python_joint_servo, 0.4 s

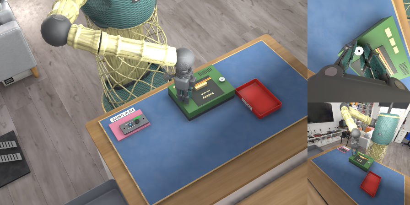R joints 112 32 59 101 -74 -69 -155, 755 -99 102, 0 -1 -100, -59 81 -1, 21. Torso joints 678. Camera 1656 -651 1429, -56 25 -79, 51 85 -9
arm.servo_j([1.955, 0.556, 1.025, 1.755, -1.299, -1.209, -2.713])
arm.gripper.move(0.021)
torso.move(0.678)

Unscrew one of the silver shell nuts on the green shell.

arm.servo_j([1.955, 0.556, 1.026, 1.753, -1.294, -1.209, -2.719])
arm.gripper.move(0.015)
